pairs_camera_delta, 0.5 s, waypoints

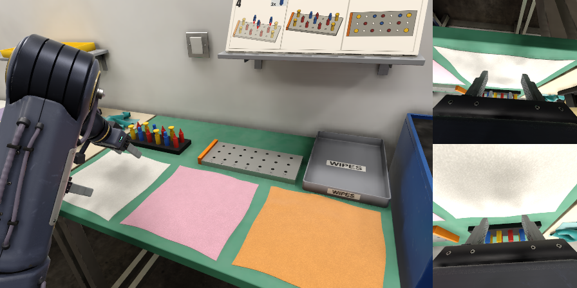R -271 25 821, 30 44 85, -90 -16 41, 65. L -355 113 680, 33 35 88, -90 -16 40, 65. Base. Camera 451, -7 -87 -49

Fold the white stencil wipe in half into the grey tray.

R: position x=+2 y=+9 z=+5 | L: position x=+2 y=+6 z=+5 rotation rx=+0.0 ry=-0.1 rz=+0.0 | base forward=+0 left=+0 turn_left=+0.0
